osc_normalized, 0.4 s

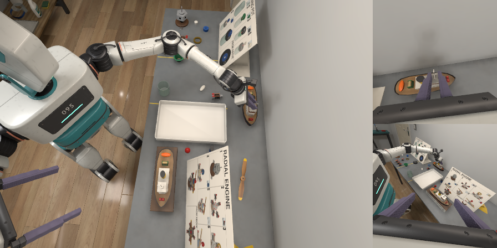R 410 -167 433, 19 73 -65, 97 -24 2, 128. L 665 594 102, 54 35 -76, 54 -84 0, 20. Base. Camera 696 -9 1004, -24 32 -92, 79 61 1

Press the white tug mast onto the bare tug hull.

[0.000, 0.000, 0.000, 0.000, 0.000, 0.000, -1.00, -0.035, -0.025, 0.376, 0.001, -0.004, 0.000, 0.69, 0.000, 0.000, 0.000]
